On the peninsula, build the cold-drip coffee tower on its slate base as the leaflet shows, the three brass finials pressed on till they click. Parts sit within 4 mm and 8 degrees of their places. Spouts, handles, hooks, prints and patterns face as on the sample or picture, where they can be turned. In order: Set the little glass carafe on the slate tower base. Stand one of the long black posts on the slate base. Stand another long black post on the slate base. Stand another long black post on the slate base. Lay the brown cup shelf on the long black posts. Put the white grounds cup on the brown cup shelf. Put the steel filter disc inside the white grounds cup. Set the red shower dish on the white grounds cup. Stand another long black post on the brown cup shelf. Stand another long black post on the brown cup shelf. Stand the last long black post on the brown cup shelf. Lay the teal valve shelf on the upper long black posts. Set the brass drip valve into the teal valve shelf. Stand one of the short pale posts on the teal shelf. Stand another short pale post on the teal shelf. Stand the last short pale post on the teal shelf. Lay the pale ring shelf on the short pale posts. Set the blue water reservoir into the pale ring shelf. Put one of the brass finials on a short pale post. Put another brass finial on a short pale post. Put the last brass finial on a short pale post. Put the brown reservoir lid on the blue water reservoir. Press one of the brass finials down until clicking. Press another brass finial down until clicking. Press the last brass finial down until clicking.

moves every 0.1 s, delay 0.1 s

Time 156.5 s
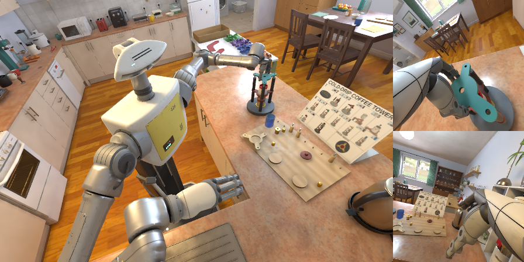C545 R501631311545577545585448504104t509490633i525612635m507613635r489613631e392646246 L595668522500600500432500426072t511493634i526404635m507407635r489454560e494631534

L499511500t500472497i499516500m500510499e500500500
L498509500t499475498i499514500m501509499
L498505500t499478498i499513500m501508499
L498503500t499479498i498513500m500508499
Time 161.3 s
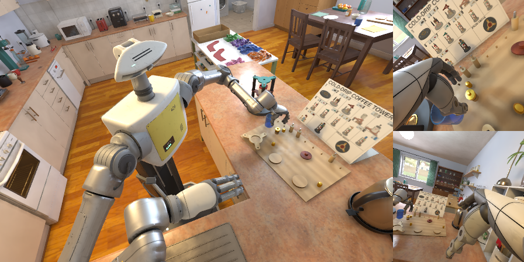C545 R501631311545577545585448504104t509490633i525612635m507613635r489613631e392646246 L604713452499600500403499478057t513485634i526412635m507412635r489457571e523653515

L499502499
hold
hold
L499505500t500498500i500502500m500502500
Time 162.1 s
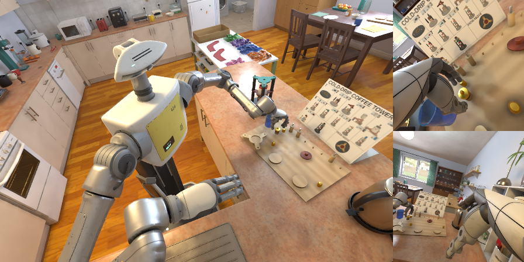C545 R501631311545577546585448504104t509490633i525612635m507613635r489613631e392646246 L604719450500600500402500478048t513481634i526417635m507417635r489457571e522658513

L499506500t501491501i500505500m500507500
L499503500t500498500i500505500m500505500
Lt500497500i500504500m500504500
Lt500497499i500502500m500502500
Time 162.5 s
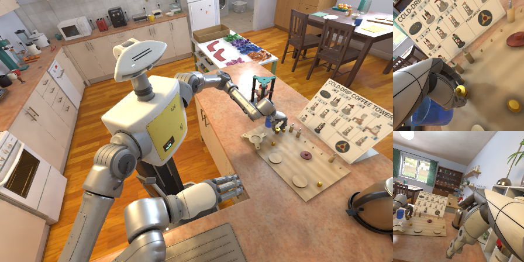C545 R501631311545577546585448504104t509490633i525612635m507613635r489613631e392646246 L604722450500600500402500478028t515471635i526427636m507427635r489457571e521660512

Lt501490497i499504498m499505498r500499498
Lt501483495i499508498m499508497r500500497
Lt502480494i499510497m499510496r500500497
Lt501482494r500500497
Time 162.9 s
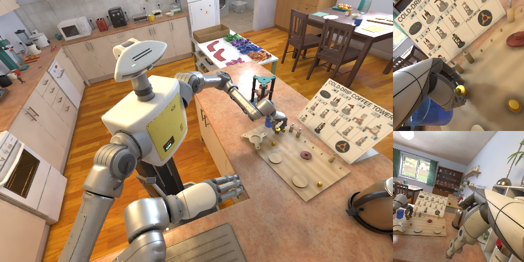C545 R501631311545577546585448504104t509490633i525612635m507613635r489613631e392646246 L604723450500600500402500478023t516468633i525429635m506429635r489456569e521660512

Lt501481494i498510497m500511496r500500497
L499498500t501481494i498510497r500500497
L499493500t501482494r500499497e504493501
L499486501t501481494r500499497
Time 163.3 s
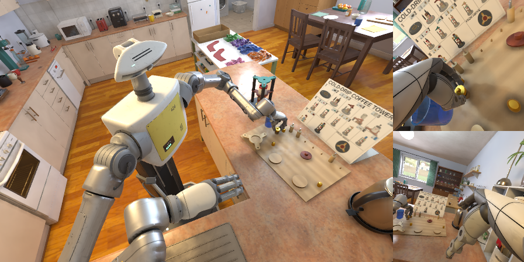C545 R501631311545577546585448504104t509490633i525612635m507613635r489613631e392646246 L604722450500600500402500478022t516468633i525430635m507429635r489457566e521660512

L499476502t501481494r500499497
L498468504t501481494r500499497
L498458509500499500500t501481494
L497452514t500481494r500499498
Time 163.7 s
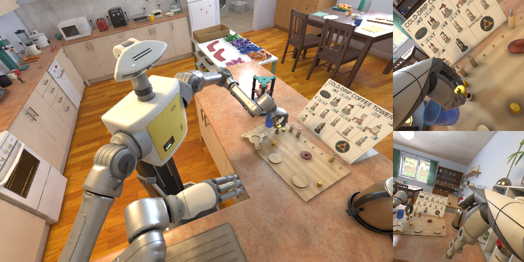C545 R501631311545577546585448504104t509490633i525612635m507613635r489613631e392646246 L604714451500600500402500478022t516468634i525430635m507429635r489455562e523653515

L497451519500498500500t500481494r500499499
L496452522500497500500t500481494e495455516
L495456529500497500500t500481494e489451517
L494460536500496501500t500481494m500510496
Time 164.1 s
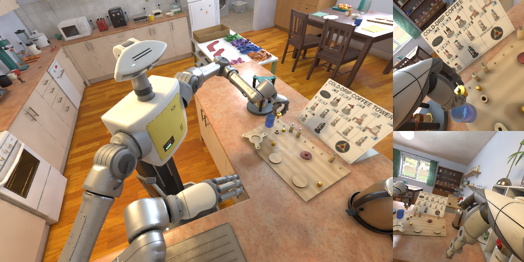C545 R501631311545577546585448504104t509490633i525612635m507613635r489613631e392646246 L603694458501600500403500476022t516468634i525430635m507429635r489454560e521637521

L494463540500495501500t500481494
L494464540500495500500t500481494
L494465541501495500500t500481494
L493465542501495500500t500481494
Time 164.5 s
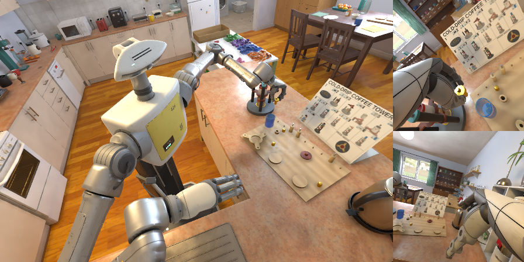C545 R501631311545577546585448504104t509490633i525612635m507613635r489613631e392646246 L601678474500600499405500470022t516468634i525430635m507429635r489454560e511620529

L494466542501495500500t500481494
L494467543501495500500t499481494
L494471541501495500500t499481494
L493476539501495500500t499481494
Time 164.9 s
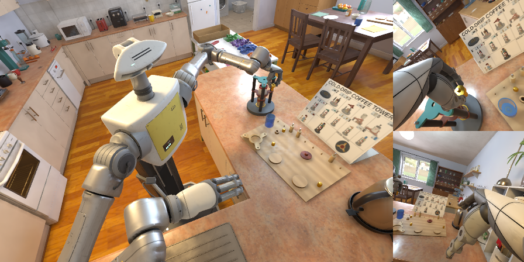C545 R501631311545577546585448504104t509490633i525612635m507613635r489613631e392646246 L599664491500600499407500463022t516468634i525430635m507429635r489454560e501622532

L493487541501495500500t499481494
L493497543501495500500t499481494
L494504540500495500500t499481494
L494506535500496500500t499481494
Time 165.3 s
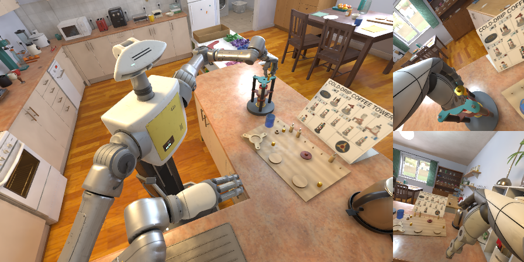C545 R501631311545577546585448504104t509490633i525612635m507613635r489613631e392646246 L597658509500600500410500457022t516468634i525430635m507429635r489454560e494627534

L495506526501497500500t499481494
L496504516t499481494
L498502507t499482494
L498500502t499482494
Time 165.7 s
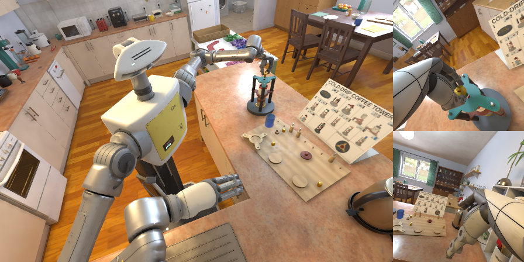C545 R501631311545577545585448504104t509490633i525612635m507613635r489613631e392646246 L596660520500600500412500453022t516468634i525430635m507429635r489454560e489630535

Lt498482494
Lt498481494
Lt498481494
L499501498t498481494
L499503498t498481494e502497500
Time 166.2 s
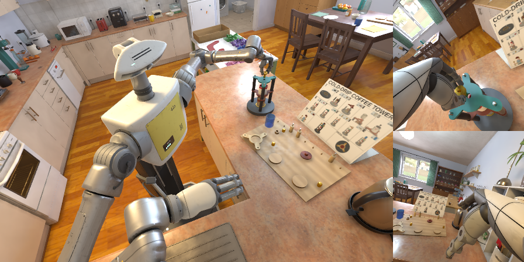C545 R501631311545577545585448504104t509490633i525612635m507613635r489613631e392646246 L595661521500600500412500453022t516468634i525430635m507429635r489454560e489630535

L499504498t498481494
L499505499t498481494
L498505499t498481494
L498505500t498481494
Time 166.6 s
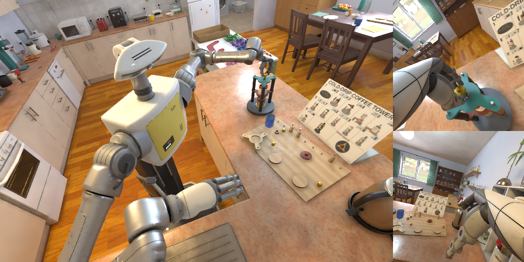C545 R501631311545577545585448504104t509490633i525612635m507613635r489613631e392646246 L596663520500600500412500453022t516468634i525430635m507429635r489454560e489630535

L499508500499500500500t498481494
L499511500t498482494
L499511500t497482494
L498508500t497481494
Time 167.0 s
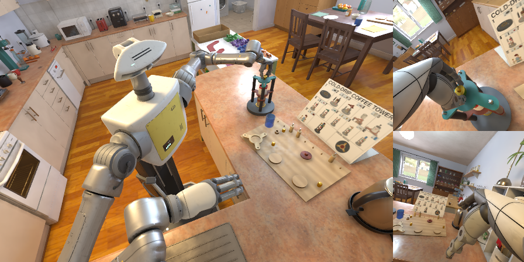C545 R501631311545577545585448504104t509490633i525612635m507613635r489613631e392646246 L596668520500600499412500453022t516468634i525430635m507429635r489454560e489632535

L498505500t497481494
L498502499t497481494
L498500499t497481494
Lt497481494
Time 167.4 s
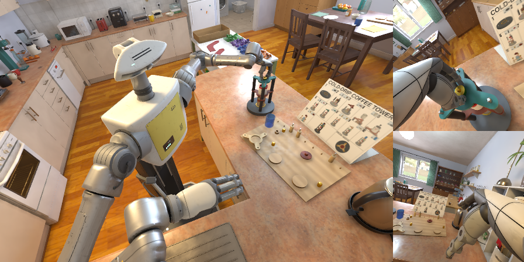C545 R501631311545577545585448504104t509490633i525612635m507613635r489613631e392646246 L596670520500600499412500453022t516468634i525430635m507429635r489454560e488633534

L499499500t497482494
Lt497482494
Lt497481494
Lt498489497i499506499m500506498
L498498500t500498500i500501500m500501500
Lt500501500i500499500m500499500
hold
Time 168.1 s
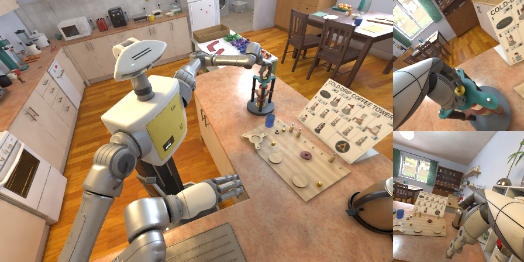C545 R501631311545577545585448504104t509490633i525612635m507613635r489613631e392646246 L596670520500600499412500453024t515469634i525430635m507429635r489454560e488633534

Lt500500499i500499500m500499500
Lt500500499i500499500m500499500
L499498500t499503500i500496500m500496500
L499497500t499509500i500492500m500492500r500502504
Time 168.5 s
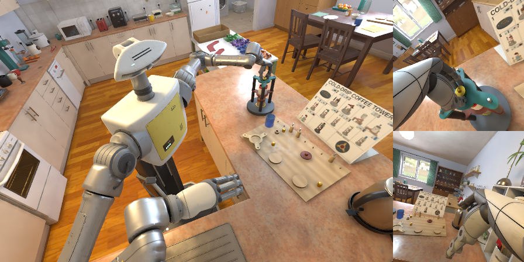C545 R501631311545577545585448504104t509490633i525612635m507613635r489613631e392646246 L596670520500600499412500453027t515470633i526428635m507427635r489454560e488633534

L499494500t498511501i500489500m500490500r500501506
L498489499t498511500i500489500m500490500r500501507
L499483498i500493500r500501506
L501477495r500501505
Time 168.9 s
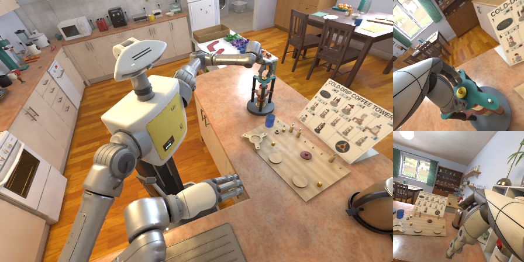C545 R501631311545577545585448504104t509490633i525612635m507613635r489613631e392646246 L596668520500600499412500453048t513481634i526417635m507417635r489455566e488632535

L504477487e512483500
L509484476501499500500e519482498
L514494466r500500501e527483495
L517504459500499500500e530484493
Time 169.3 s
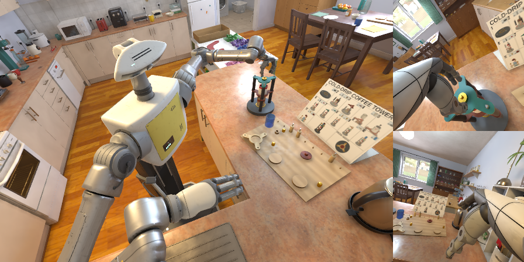C545 R501631311545577545585448504104t509490633i525612635m507613635r489613631e392646246 L598660515500600500412500453054t513484634i526414635m507414635r489456571e493627534

L517515457499498500500e532484491
L518525457e532482489
L517531458500499500500
L517533459500499500500
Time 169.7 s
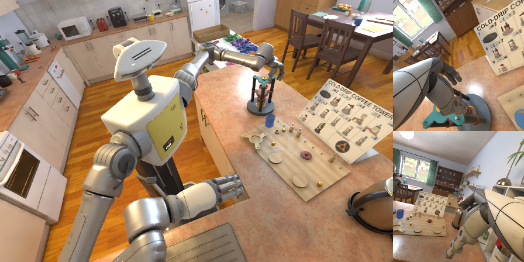C545 R501631311545577545585448504104t509490633i525612635m507613635r489613631e392646246 L606666497500600500413500451055t513484634i526414635m507414635r489456571e506619531

L517533460499498499500e537496483
L516533461e535525481
L517534460499499499500
L517534459
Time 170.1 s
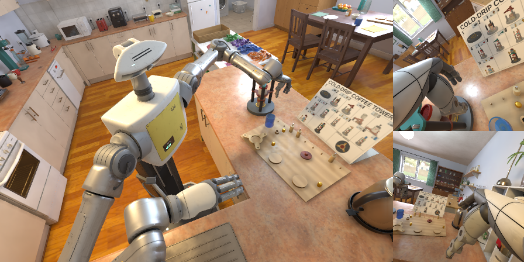C545 R501631311545577545585448504104t509490633i525612635m507613635r489613631e392646246 L613680480499600500414500448055t513484634i526414635m507414635r489456571e522618523

L517535458499499499500
L516535459
L515534461500499499500
L513531467
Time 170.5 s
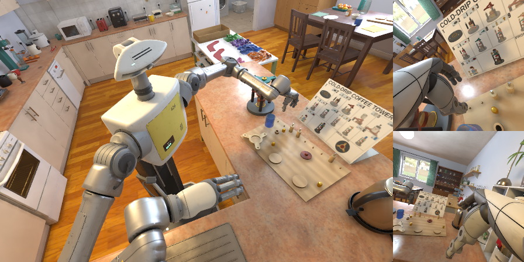C545 R501631311545577545585448504104t509490633i525612635m507613635r489613631e392646246 L621696463500600500415500447055t513484634i526414635m507414635r489456571e534641511

L510526474
L506519483
L503512490
L500505496
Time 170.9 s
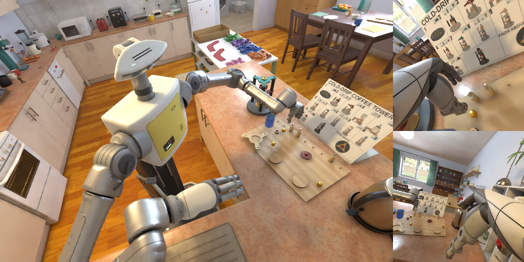C545 R501631311545577545585448504104t509490633i525612635m507613635r489613631e392646247 L626708451500600500415500447055t513484634i526414635m507414635r489456571e540654499

hold
hold
hold
hold
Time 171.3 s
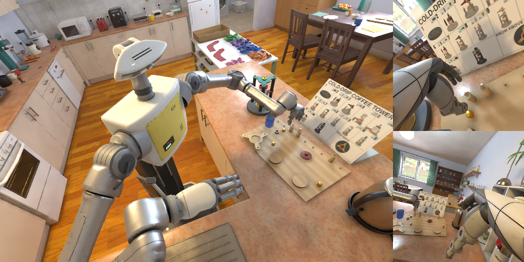C545 R501631311545577546585448504104t509490633i525612635m507613635r489613631e392646247 L627709450500600500415500447055t513484634i526414635m507414635r489456571e540654499

L500499501
hold
L499499501
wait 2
L498507500i500501500m500501500
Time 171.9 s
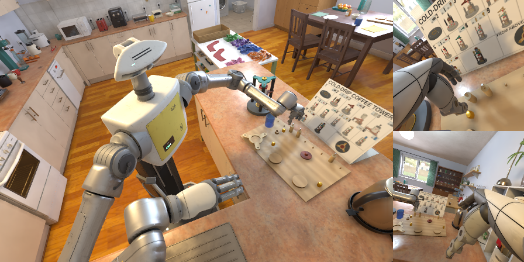C545 R501631311545577546585448504104t509490633i525612635m507613635r489613631e392646247 L627709451500600500415500447055t513484634i526414635m507414635r489456571e540654499

L498516499t501496500i500504500m500504500
L498521499t501493501i500507500m500508500
L498521499500499500500t502490501i500510500m500510500e501509494
L498518499t502490500i500511500m500511500
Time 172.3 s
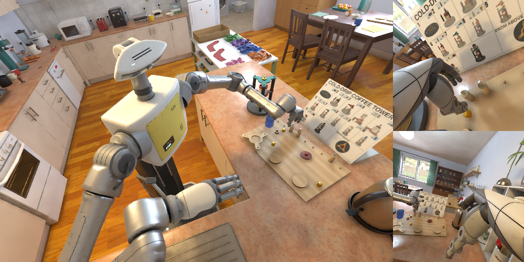C545 R501631311545577546585448504104t509490633i525612635m507613635r489613631e392646247 L627714450500600500415500447048t513481634i526417635m507418635r489456571e539657498

L499515500500500500500t502489500i500511500m500511500
L499511501t502490500i500511500m500511500
L499507500t501492500i500505500m500505500
Lt500497500i500504500m500504500
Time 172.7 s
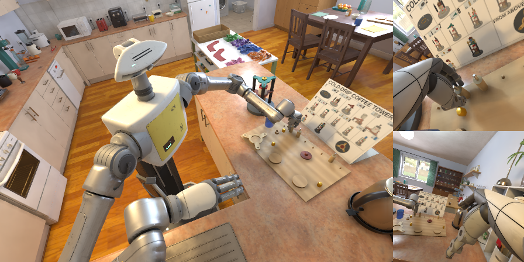C545 R501631311545577545585448504104t509490633i525612635m507613635r489613631e392646246 L626722450500600500416500446021t515469634i526431635m507431636r489456571e539660497

Lt500495498i499503499m500504498
Lt502482493i498510496m499511495r500500497
Lt503469487i497516494m499516492
Lt504466484i497517493m499517491r500500497
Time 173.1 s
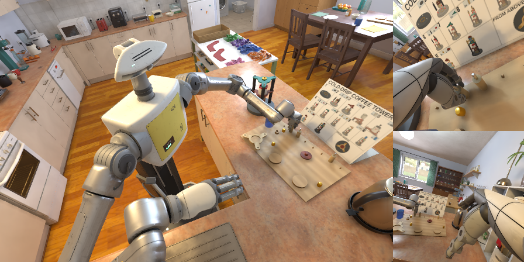C545 R501631311545577546585448504104t509490633i525612635m507613635r489613631e392646246 L626723450500600500416500446015t516465634i525435635m507434635r489456571e539660497

Lt503467485m499517492r500500497
Lt503467485i498517493r500500497
L499492500t503468485m499518491r500500497
L498484502t503468485r500499497
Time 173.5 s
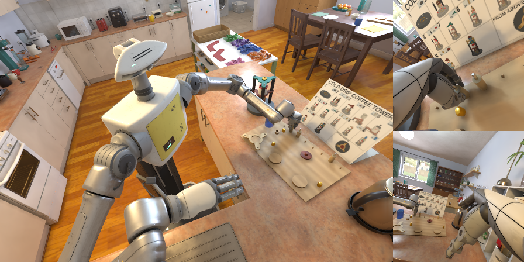C545 R501631311545577546585448504104t509490633i525612635m507613635r489613631e392646246 L626723450500600500416500446012t516463633i525435635m506435635r489456566e539660497

L498475506t503469486i496516494r500499497
L496468512t503469486r500499497
L495461523t502470487m499517492r500499497
L493459533t502471487i497515494e491465527
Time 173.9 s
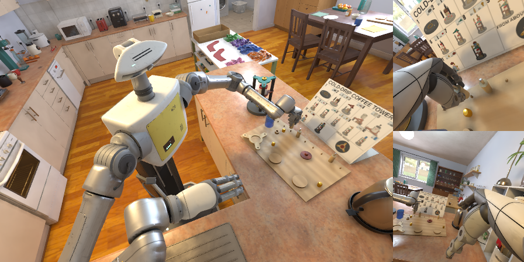C545 R501631311545577546585448504104t509490633i525612635m507613635r489613631e392646246 L626713453500600500416500446012t516463633i526435635m507434635r489455563e538656500

L492459539t502472488m500516492r500499499e488460529
L492460541t502473489m500516493r500499499e485459528
L492460542t501473489i498515495
L491461543499500501500t501473489i498514495
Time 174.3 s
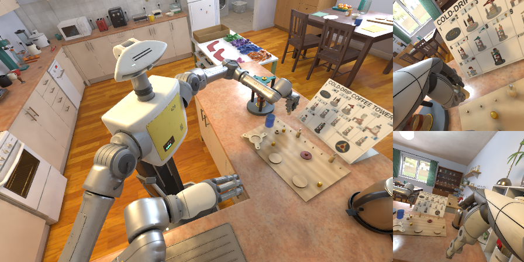C545 R501631311545577546585448504104t509490633i525612635m507613635r489613631e392646246 L623696468500600500416500446013t516463633i526435635m507434635r489454560e533639513

L491462543t501474490m499515493
L491462543t501477491i497512495m499514493
L491462543t500479492i497510496m500513494
L491462542t500480493m500512495e476468512
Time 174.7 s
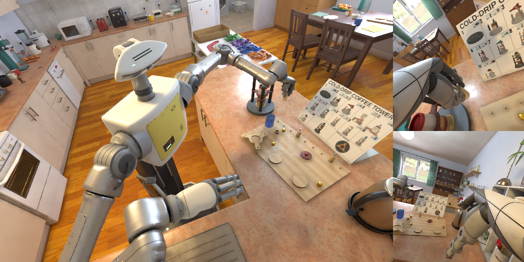C545 R501631311545577546585448504104t509490633i525612635m507613635r489613631e392646246 L620681486500600499416499446012t516464633i526436635m506435635r489454560e523618522

L491463542t500478492i498511496m500513494e475497513
L490465544500499500500t501475490i497512495m499514493e477511512
L490466545t501475490e478511511
L490469544t501474490m499515493
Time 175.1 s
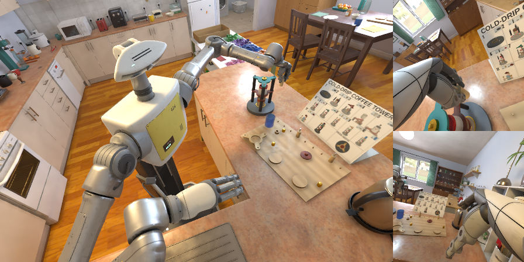C545 R501631311545577546585448504104t509490633i525612635m507613635r489613631e392646246 L617665504500600498416499447013t516464633i526436635m507435635r489454560e513612528

L491478540t501471488i498515495m499516492
L492490534t502468486i498516494m499517491
L493499525t502468486m500518491
L495504517t501469486m500517491
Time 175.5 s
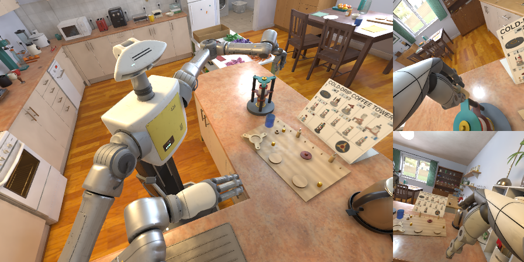C545 R501631311545577546585448504104t509490633i525612635m507613635r489613631e392646246 L614656520500600498416499446012t516464633i526436635m505435635r489454560e506617531

L497504508500500500500t501471487i496514494m500516492
Lt500473489i496513495m499515493
Lt500476490i497512495
L498499499t500477491m500514493
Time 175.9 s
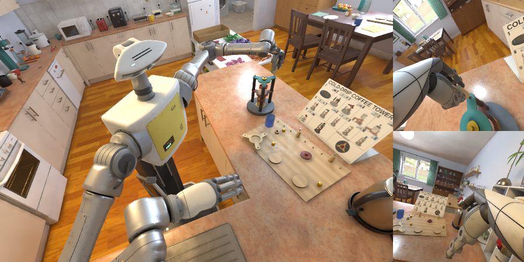C545 R501631311545577545585448504104t509490633i525612635m507613635r489613631e392646246 L613657525500600498416499446012t516464633i526436635m506435635r489454560e505619531

Lt499478492i498511496m500513494
Lt499478492
Lt499478492
L498499499t499478492
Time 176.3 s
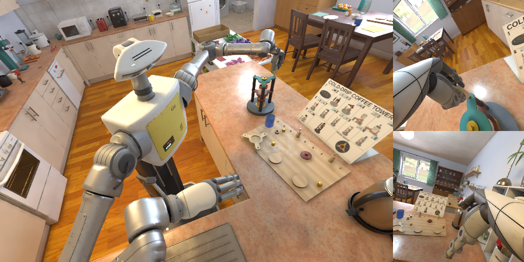C545 R501631311545577545585448504104t509490633i525612635m507613635r489613631e392646246 L613657525500600498416499446013t516464633i526436635m507435635r489454560e505619531

Lt499477491
Lt500475490i497512496m499514493
Lt500474490m499515493
Lt500473489i497513495
L498499499501500500500t499474490
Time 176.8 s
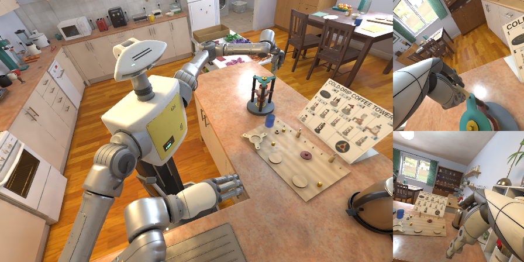C545 R501631311545577545585448504104t509490633i525612635m507613635r489613631e392646246 L613657525500600498416499446012t516464633i526436635m506435635r489454560e505619531

L497501498502500499500t499475490
L497503498502500498500t499475490i498512495m500514493
L498505499t499475490
L498505500t499475490
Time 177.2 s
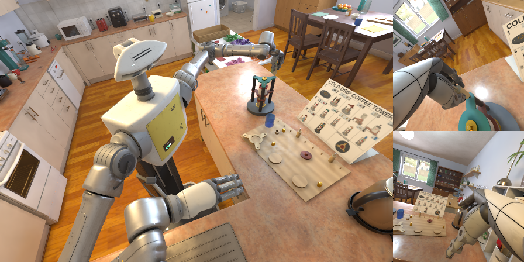C545 R501631311545577545585448504104t509490633i525612635m507613635r489613631e392646246 L613659525501600500416501446012t516464633i526436635m506435635r489454560e504619532

L499504500t499475490
L499506500t499474490
L498510499t499474490e501500500
L498511499t499474490m500515493e501500500
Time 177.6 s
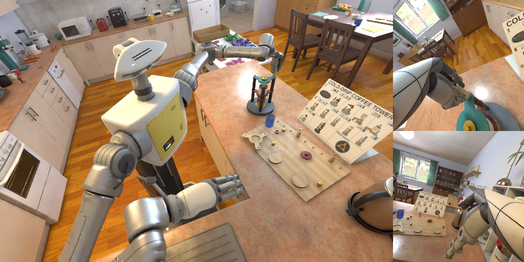C545 R501631311545577545585448504104t509490633i525612635m507613635r489613631e392646246 L613662525501600500416501446012t516464633i526436635m506435635r489454560e504621532

L498510500t499473489i497512495e501502500
L498509501t499472488i497513495m499516492e501503500
L499508501t499472488e500501500
Lt499472488
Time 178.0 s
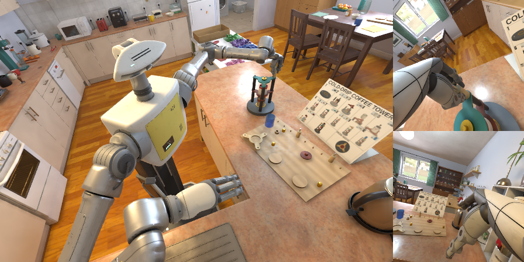C545 R501631311545577546585448504104t509490633i525612635m507613635r489613631e393646246 L613664524502600501416502446012t516464633i526437634m507435635r489454560e504621532

Lt499471488
L498506501t500469486i496515494m500517491
Lt500469486m500518491
Lt500469486
L498504501t499484494i499508497m499510496
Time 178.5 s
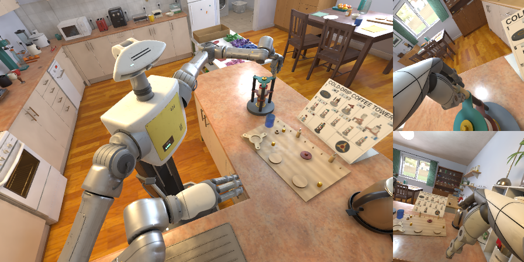C545 R501631311545577546585448504104t509490633i525612635m507613635r489613631e392646246 L613664524502600501416502446012t516464633i526436634m508435635r489454560e504621532

L498501500t500499500i501500500m499501500
L498499500t500501500m499500500
Li500499500m499499500
L498498500i499499500
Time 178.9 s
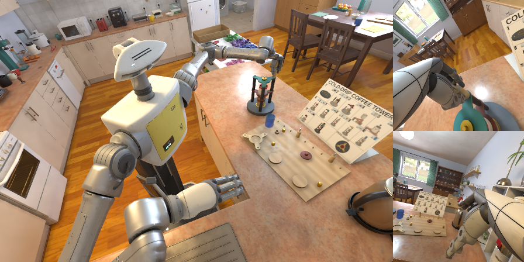C545 R501631311545577545585448504104t509490633i525612635m507613635r489613631e392646246 L613664524501600500416501446016t516466633i527435635m507433635r489454560e503621532

Lt500500499i499499500m500499500
L498494500t499504500i499495500m500495500r500500501
L498488500t498509500i499489500m500490499r500502505
L499480500t498512501i499486500m500488500r500503507
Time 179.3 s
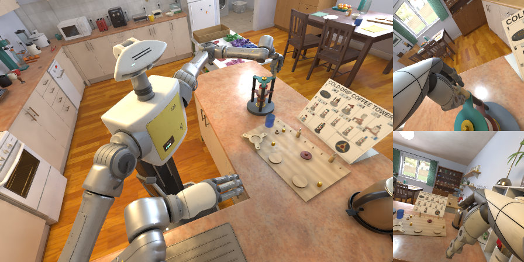C545 R501631311545577545585448504104t509490633i525612635m507613635r489613631e392646246 L613663525501600500416501446021t516468633i526432635m506430635r489454560e503620532

L499471499t498512501i500487501m500488501r500503507
L499470496t498511501i500490501m501490501r500501506
L500476490t499507500r500500504
L503488481i500497500
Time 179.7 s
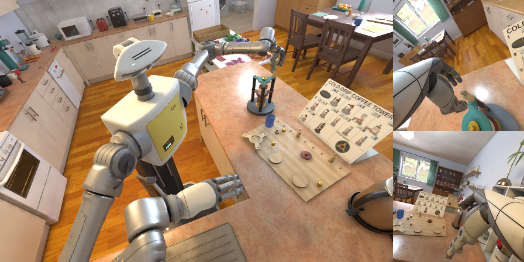C545 R501631311545577545585448504104t509490633i525612635m507613635r489613631e392646246 L613652524501600500416501446051t513483634i525416636m507415636r489457569e504618531

L505501472500501500500r500500501
L507514464500503500500r500500501e513485494
L509522457500504500500
L509527454500503500500
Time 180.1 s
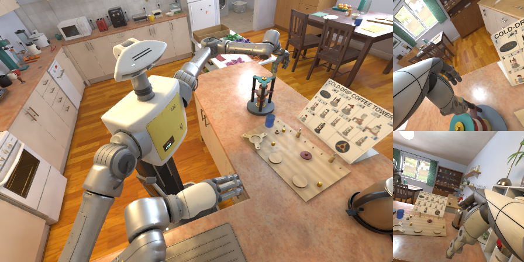C545 R501631311545577545585448504104t509490633i525612635m507613635r489613631e392646246 L616655511501600501414501448055t513485634i525414636m507414636r489457571e509613530

L509529452500503500500
L508527457499503500500
L506522467499503500500e520480486
L504517474e515516495
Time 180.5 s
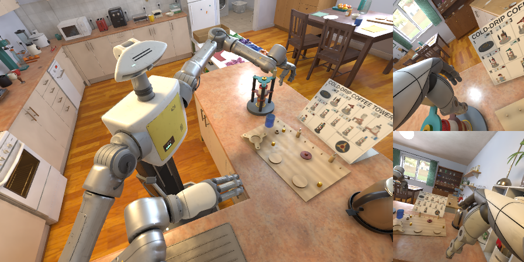C545 R501631311545577545585448504104t509490633i525612635m507613635r489613631e392646246 L621667492500600501412501452055t513485634i525414636m507414636r489457571e519601523

L504518474499502499500e515542498
Re502501500 L506525467499503500500e519554494
L509530458499503500500e525558486
Re499498499 L510532453500503500500
